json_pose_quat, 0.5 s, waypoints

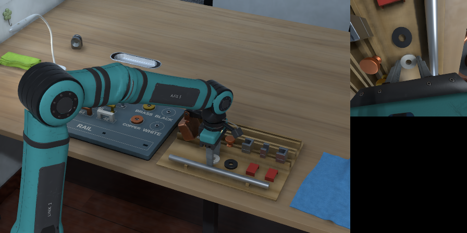R 581 -360 772, 0 0 -100, -99 16 0, 41. Camera -801 -661 1935, 78 24 -58, 28 -96 -2
{"arm": {"position": [0.581, -0.360, 0.772], "rotation": [0.000, 0.647, -0.762, -0.001], "gripper": 0.041}}

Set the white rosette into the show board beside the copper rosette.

{"arm": {"position": [0.592, -0.337, 0.830], "rotation": [0.002, 0.647, -0.763, 0.000], "gripper": 0.001}}
